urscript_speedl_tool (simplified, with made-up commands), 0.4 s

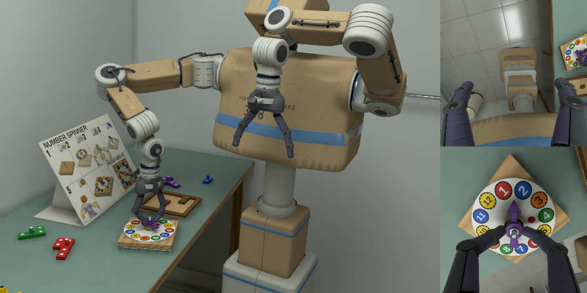R -181 660 1278, 1 100 1, 80 -1 60, 23, tips 0 -19 146, 0 21 147. L 125 351 1102, 0 100 0, -88 0 47, 126, tips 0 75 146, 0 -74 147. Base. Camera 723, 2 31 95, 100 -5 0

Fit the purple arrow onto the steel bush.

right: speedl(in_tool([-0.002, 0.001, -0.002, 0.00, 0.00, 0.00]), a=5)
right: rq_move(177)
right: set_thumb([0.000, -0.027, 0.003])
right: set_index([0.000, 0.032, 0.003])
left: speedl(in_tool([0.000, 0.000, 0.000, 0.00, 0.00, 0.00]), a=5)
left: rq_move(0)
left: set_thumb([0.000, 0.000, 0.000])
left: set_index([0.000, 0.000, 0.000])
set_base([0.000, 0.000, 0.000])
